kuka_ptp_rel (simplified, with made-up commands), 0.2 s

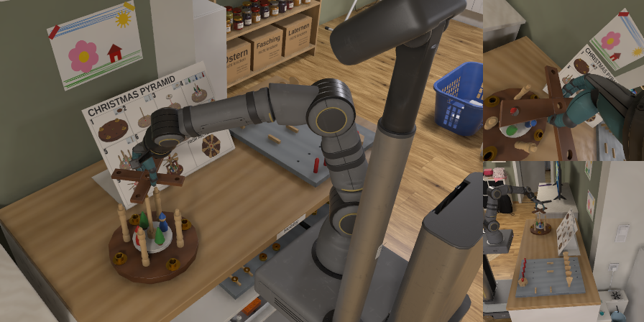R joints -38 11 5 96 -35 53 67, 451 268 237, -2 1 -100, 99 -12 -2, 44, tips 13 11 104, 19 68 105, 6 67 105. Torso joints 585. Base. Camera -307 704 971, 56 -54 -63, -69 -72 1

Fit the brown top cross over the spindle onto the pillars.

PTP_REL {A1 -0.70, A2 0.58, A3 0.11, A4 0.66, A5 -1.37, A6 -0.64, A7 1.71}
GRIP(29.1)
